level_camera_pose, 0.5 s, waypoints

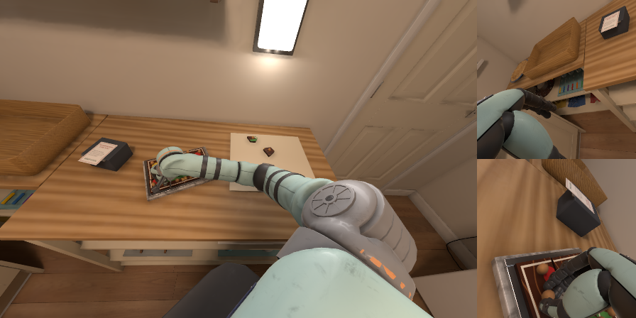R -245 541 351, 0 100 0, -82 0 57, 7, tips 12 29 104, 20 49 105, 5 48 105. L -519 277 -130, 0 100 0, 67 0 -74, 81, tips 13 10 103, 18 -89 104, 3 -90 105. Base. Head -42 42. Camera 579, 7 73 68, 100 -9 0
R439635338500600500418500557007t500500500i500500500m500500500 L370569217500600500567500426081t500500500i500500500m500500500 B500500500 E500500

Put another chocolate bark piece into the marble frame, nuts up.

R439635338500600500417500556017t500494500i500506500m500507500
